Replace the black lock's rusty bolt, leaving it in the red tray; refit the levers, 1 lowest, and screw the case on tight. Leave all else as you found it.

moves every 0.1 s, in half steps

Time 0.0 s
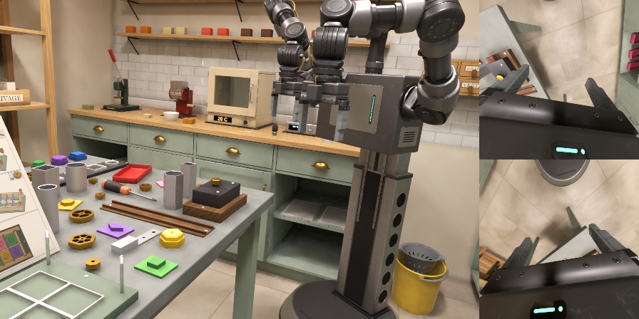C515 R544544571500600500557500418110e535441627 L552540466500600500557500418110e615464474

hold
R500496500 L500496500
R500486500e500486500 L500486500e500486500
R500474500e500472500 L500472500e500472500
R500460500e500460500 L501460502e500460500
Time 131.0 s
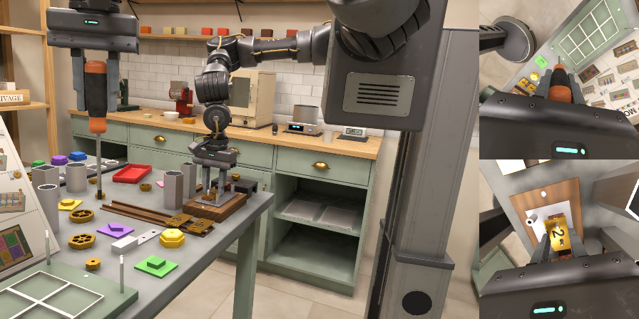C515 R488590488500600500409500541037e488493542 L450522378500600500401500483029e490440333

R502500499500500500490
R500496500
R500490500
R500480500
R502472499
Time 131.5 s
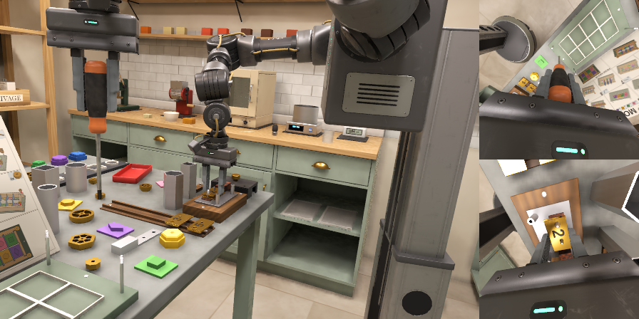C515 R488588488500600500409500541037e488491542 L450522378500600500401500483029e490440333

R499464498
R494460492
R481466469
R463476442
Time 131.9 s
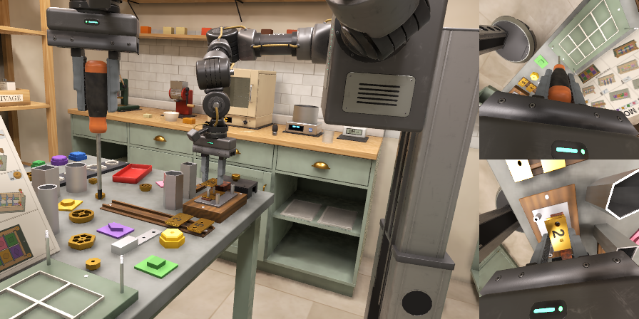C515 R486581486500600500409500541037e487486540 L451522378500600500401500483029e490440333

R445492414
R428506398
R411524411
R402538436
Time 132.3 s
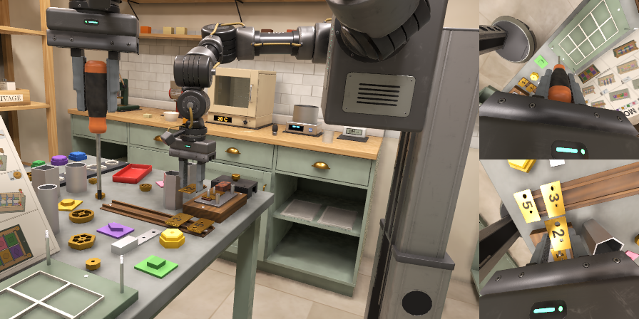C515 R472582467501600501409500541037e485487520 L450522378500600500401500483029e490440333

R408552471
R422562493
R448562504
R476552504
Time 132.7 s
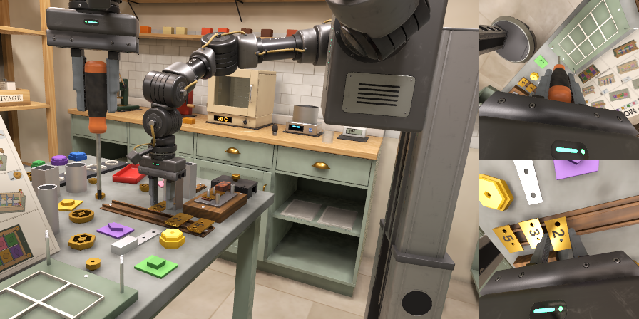C515 R456594463501600500409501541037e487495507 L450522378500600500401500483029e490440333

R493534503
R499518503
hold
hold
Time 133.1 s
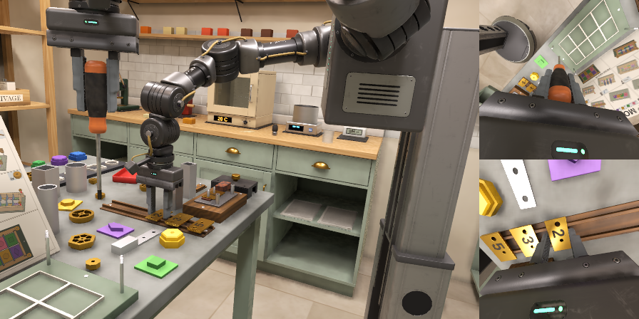C515 R456598464500600500409500541037e487498506 L450522378500600500401500483029e490440333

hold
hold
R500500500500500500514
hold
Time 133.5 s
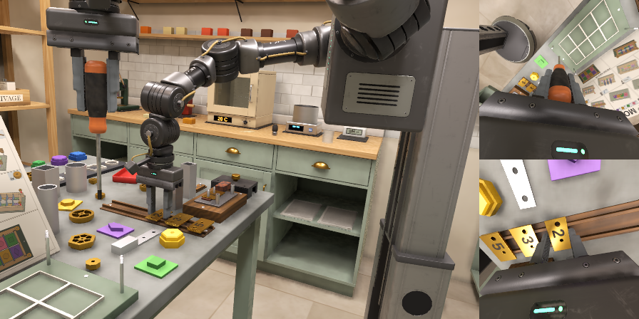C515 R455598464500600500409500541043e487498506 L450522378500600500401500483029e490440333

hold
hold
hold
R501494502
R505484502
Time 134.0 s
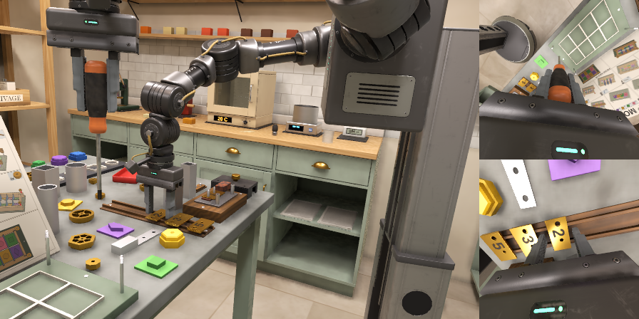C515 R455598464500600500409500541051e487498506 L450522378500600500401500483029e490440333

R522466500
R543450500
R565438506
R580436517e491454558
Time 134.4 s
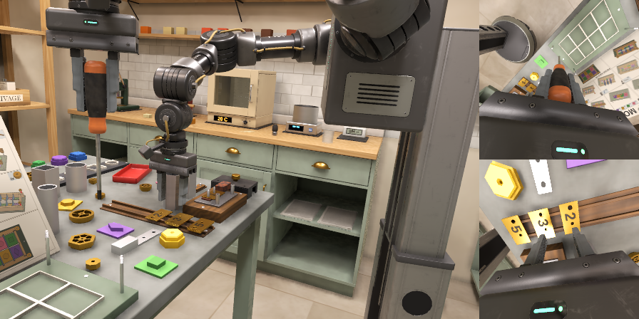C515 R465587464499600500409499541051e485492513 L450522378500600500401500483029e490440333

R585448538e495460567
R583466565
R575484588
R566502596
